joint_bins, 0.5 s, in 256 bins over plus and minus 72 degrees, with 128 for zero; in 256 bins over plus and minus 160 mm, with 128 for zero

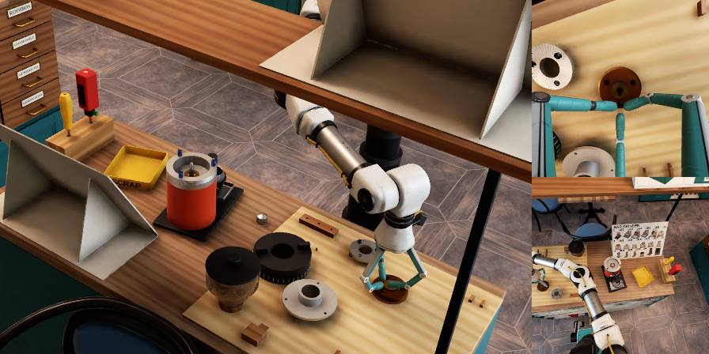R joints 79 -14 -96 50 -97 80 -158, 503 253 864, 0 0 -100, 73 68 0, 13, tips 0 -13 167, 11 6 167, -11 7 167. Torso joints 406. Base. Camera 1653 625 1991, -70 -42 -58, -55 83 6

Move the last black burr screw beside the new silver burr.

126 128 127 126 127 126 127 20 128 128 128 128 128 128 128 128 128 128 128 128 128
